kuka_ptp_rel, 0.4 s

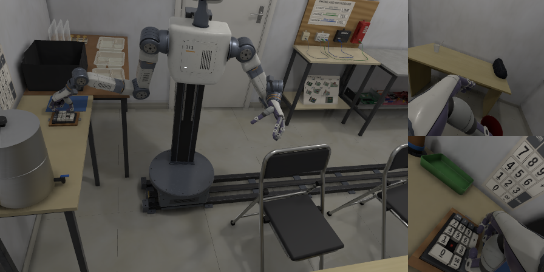R joints -19 7 75 113 12 -76 16, 117 -667 28, 2 -1 -100, 13 -99 2, 20, tips 17 22 107, 17 71 108, 6 44 70, -10 40 62, -22 40 56. L joints -3 37 13 139 36 -67 77, 494 263 275, 52 -65 -56, -81 -58 -7, 96, tips 15 12 123, 21 -106 124, 4 -106 125, -13 -107 122, -28 -104 102. Torso joints 681. Base. Camera 1414 -153 955, -77 15 -62, 8 99 13

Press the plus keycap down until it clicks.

R: PTP_REL {A1 0.11, A2 -0.89, A3 4.13, A4 -0.65, A5 8.58, A6 1.93, A7 -1.11}
R: GRIP(10.6)
R: SET_thumb({thumb_x 1.0, thumb_y 1.4, thumb_z 0.0})
R: SET_index({index_x 1.2, index_y -3.2, index_z -0.2})
